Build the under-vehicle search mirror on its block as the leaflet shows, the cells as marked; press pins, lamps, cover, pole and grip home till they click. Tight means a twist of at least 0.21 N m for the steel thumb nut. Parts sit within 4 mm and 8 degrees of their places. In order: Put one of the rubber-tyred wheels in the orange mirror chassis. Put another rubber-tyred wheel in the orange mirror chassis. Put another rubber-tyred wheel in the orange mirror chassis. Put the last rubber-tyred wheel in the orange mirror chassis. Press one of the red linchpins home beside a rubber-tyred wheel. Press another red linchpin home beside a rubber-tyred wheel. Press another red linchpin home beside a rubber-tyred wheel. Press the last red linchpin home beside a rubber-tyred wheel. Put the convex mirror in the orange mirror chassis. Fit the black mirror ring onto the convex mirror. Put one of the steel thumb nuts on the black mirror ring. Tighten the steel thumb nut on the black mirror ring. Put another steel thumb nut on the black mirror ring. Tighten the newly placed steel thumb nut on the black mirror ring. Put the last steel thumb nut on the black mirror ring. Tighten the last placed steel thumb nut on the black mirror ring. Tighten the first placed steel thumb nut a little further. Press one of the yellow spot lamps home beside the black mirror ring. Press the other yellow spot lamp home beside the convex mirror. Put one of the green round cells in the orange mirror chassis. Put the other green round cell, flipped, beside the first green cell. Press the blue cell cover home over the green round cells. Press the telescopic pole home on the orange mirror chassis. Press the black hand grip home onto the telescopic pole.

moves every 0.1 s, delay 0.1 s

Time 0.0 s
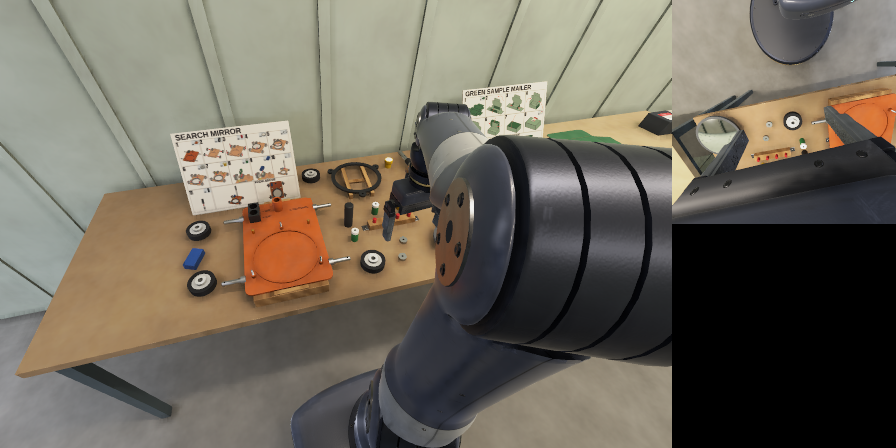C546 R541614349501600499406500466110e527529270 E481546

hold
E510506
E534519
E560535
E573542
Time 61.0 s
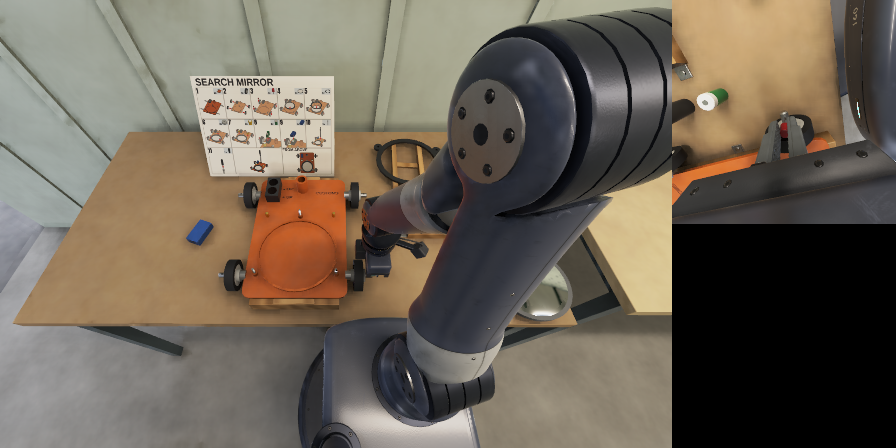C557 R522663317500600499502499400013e532528283 E500557

R501496499
R501495499
hold
hold
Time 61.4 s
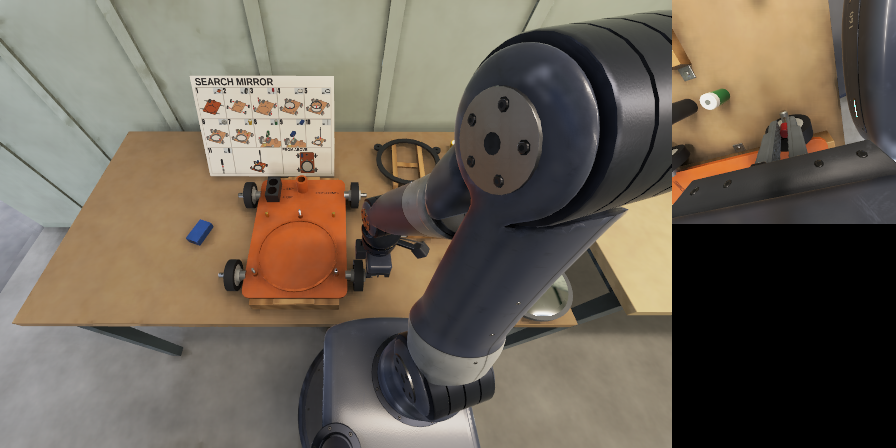C557 R522661317501600500502500400013e533527280 E500557

hold
R501502501500501500500
R501504501
R501508501
R501510500
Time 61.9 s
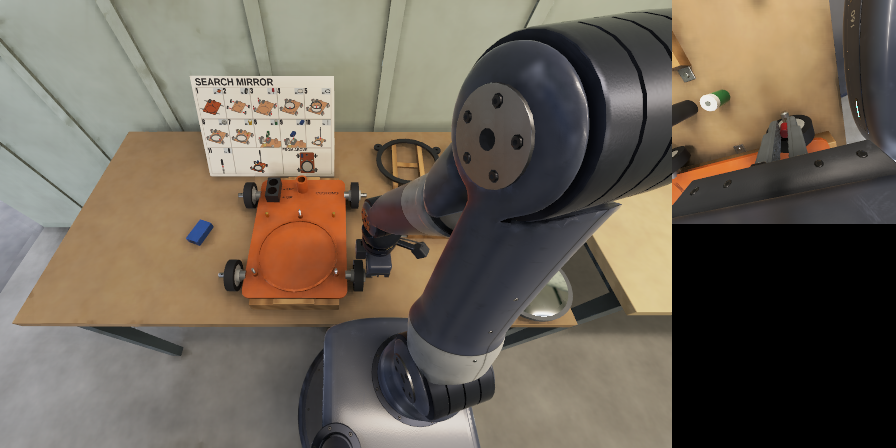C557 R522662317501600500501500400013e533528281 E500557

R500508499
R500504500500500500500
hold
hold
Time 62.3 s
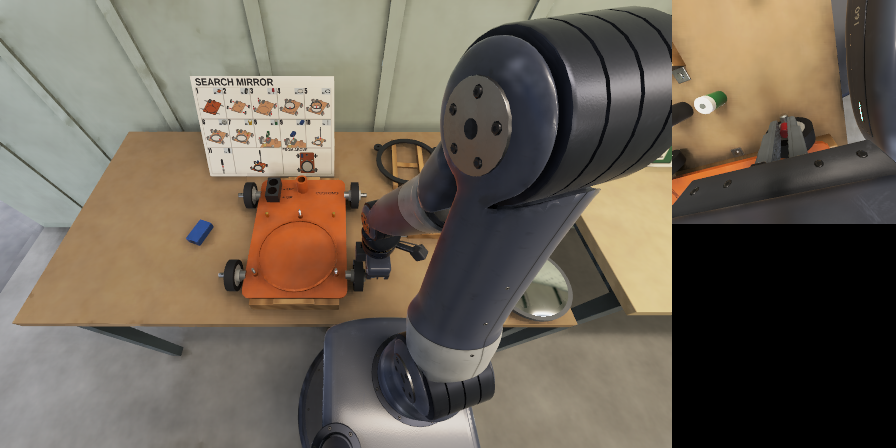C557 R523665317501600499501499400013e532529284 E500557

R500496501
R500490501
R500488501
R500489500500499500500
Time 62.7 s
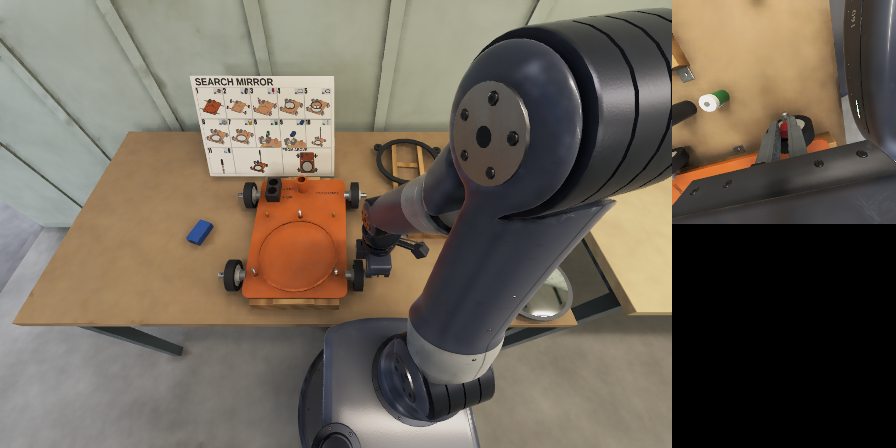C557 R522662317501600499501499400013e533528282 E500557

R499494500
hold
hold
R501500500
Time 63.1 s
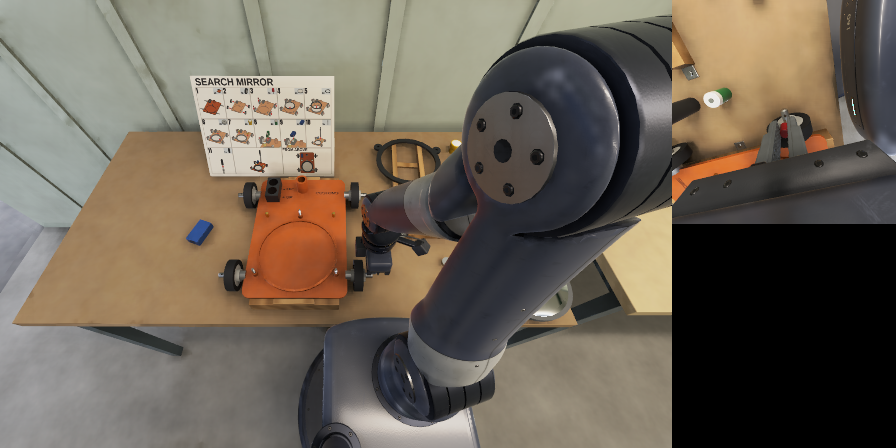C557 R522660317501600499502499400013e534527278 E500557

R501501500
R500506500500501501500
R499510499
R500512499
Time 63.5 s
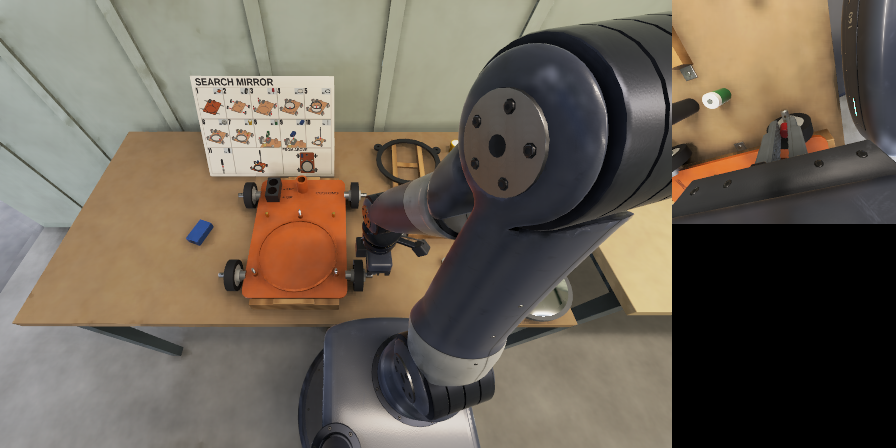C557 R522661317500600499501499400013e533527279 E500557

R500512500
R500508500
R500508500
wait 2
R501501500
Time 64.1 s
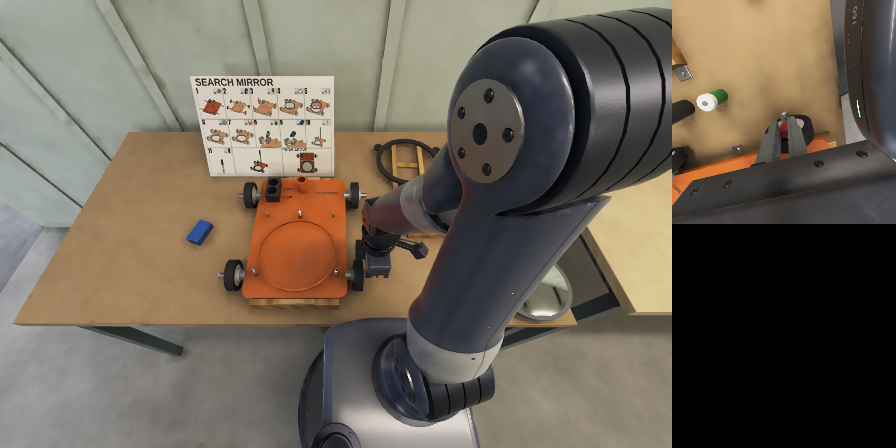C557 R522663317500600499501499400013e532528283 E500557

R501495500500499499500
R501494500
hold
hold
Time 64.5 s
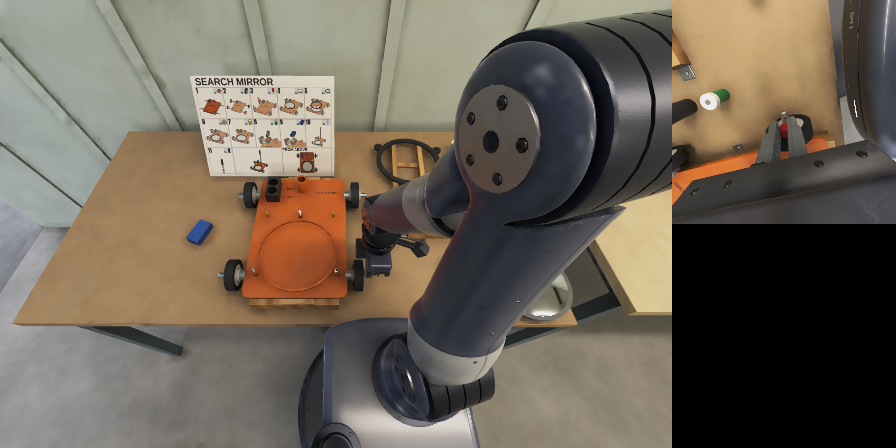C557 R522661317501600499502499400013e533528280 E500557

hold
R500502500
R500504499501501500500
R500508499
R500511499
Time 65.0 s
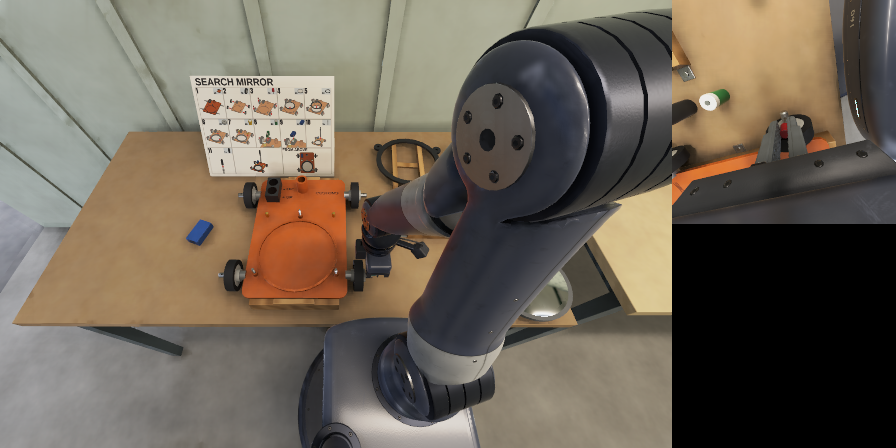C557 R522662317501600500501500400013e533528281 E500557

R501508500
hold
hold
R500508500
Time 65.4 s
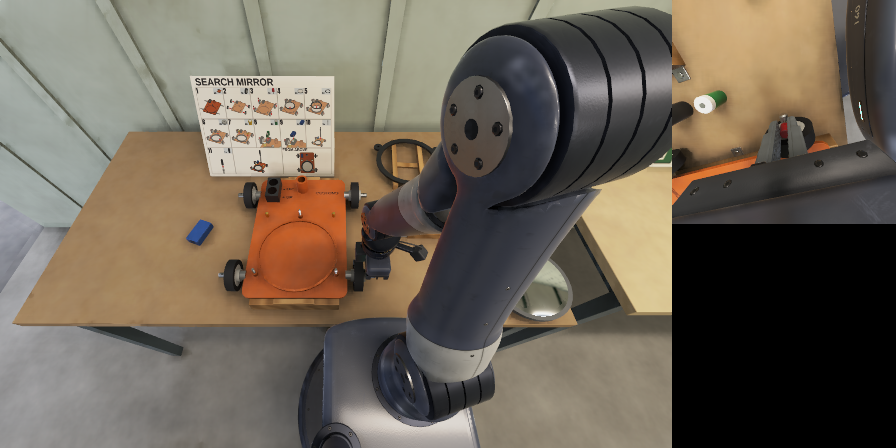C557 R522665317501600500501500400013e532529284 E500557

R500513500
R500513500
R501513500500500500500
hold
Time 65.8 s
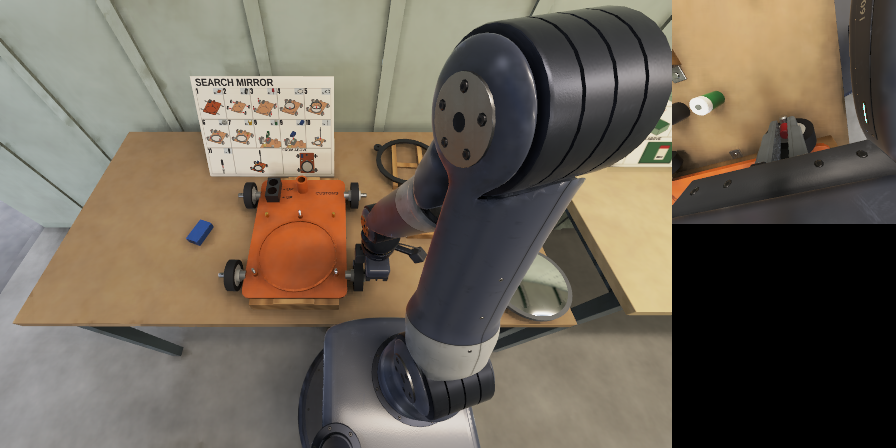C557 R522667317500600500501500400013e531530287 E500557

hold
R500503500
R500500500
hold
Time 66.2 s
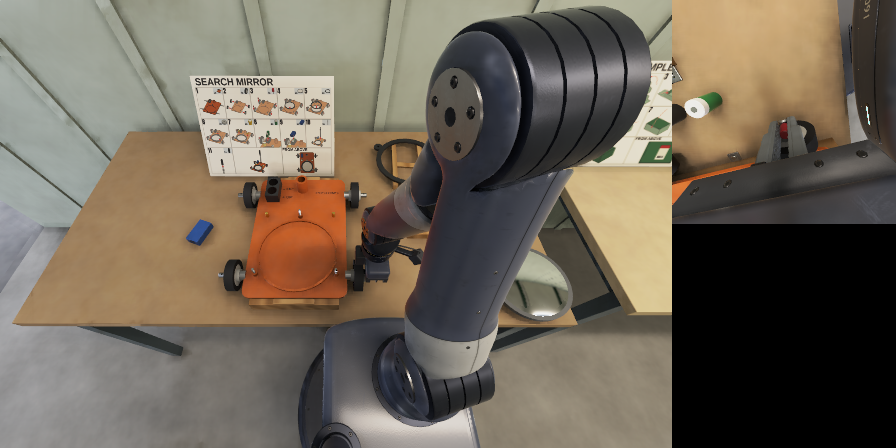C557 R522669317500600500501500400013e531530289 E500557

hold
R500500500500500500513
hold
hold
hold
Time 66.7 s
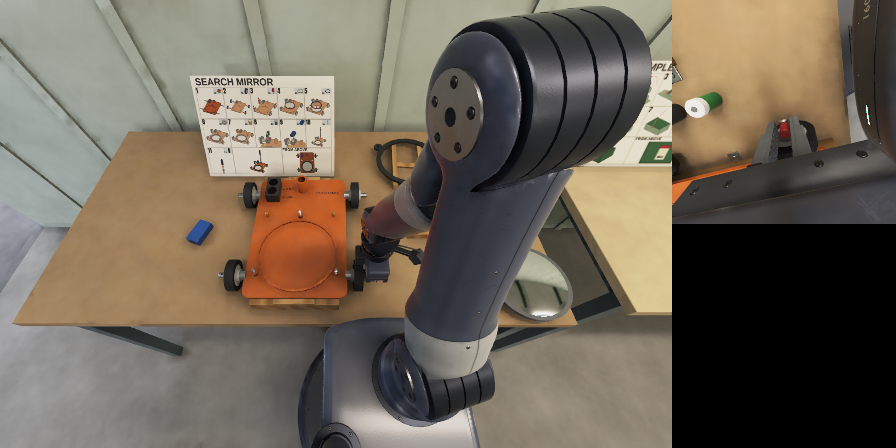C557 R522668316500600500501500400023e531530289 E500557

hold
hold
R501485500
R504471502500502500500
R515470508500513500500
